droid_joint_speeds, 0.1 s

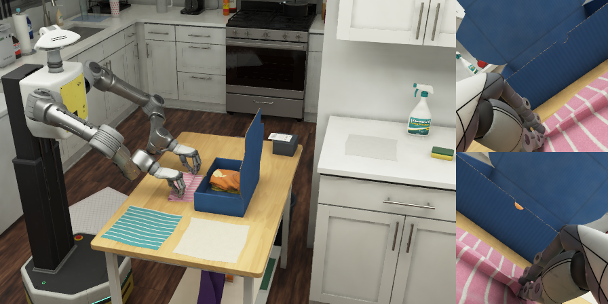R joints 78 40 -122 110 2 -74 134, 639 -106 26, 34 -1 -94, 94 -3 34, 0, tips 17 42 136, 25 54 136, 6 49 135, -11 52 132. L joints 42 39 -76 106 -8 -70 91, 647 99 26, 34 -1 -94, -94 3 -34, 0, tips 17 -43 134, 25 -54 135, 6 -53 136, -11 -52 132. Torso joints 740. Base. Camera 1264 -2031 1245, -19 87 -45, 98 21 0

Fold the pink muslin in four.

[0.00, -0.01, 0.02, -0.07, 0.02, 0.07, -0.02, 1.00, -0.006, -0.053, 0.015, 0.007, 0.051, 0.015, 0.000, 0.040, 0.004, 0.000, 0.030, 0.000, 0.03, -0.02, 0.02, -0.07, 0.03, 0.05, -0.01, 1.00, -0.005, 0.040, 0.010, 0.007, -0.038, 0.015, 0.001, -0.030, 0.008, 0.000, -0.035, 0.000, 0.000, 0.000, 0.000, 0.00]
